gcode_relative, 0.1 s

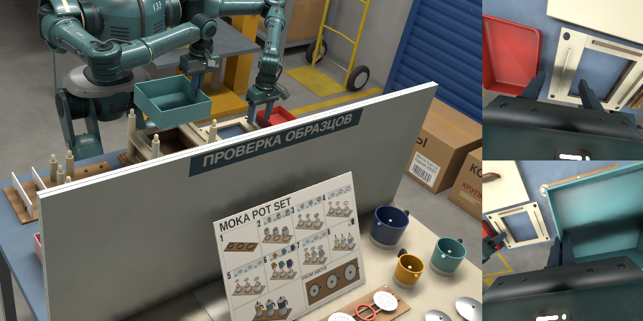R 344 84 229, 0 0 -100, 0 -100 0, 3. L 334 364 61, 0 0 -100, 1 -100 0, 64. Base. Camera 1571 -776 1067, -61 54 -58, 58 80 14

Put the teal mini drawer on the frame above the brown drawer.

T1 G91 G1 X0.4 Y0.0 Z-10.6 A0.0 B0.0 C0.0 S0.0
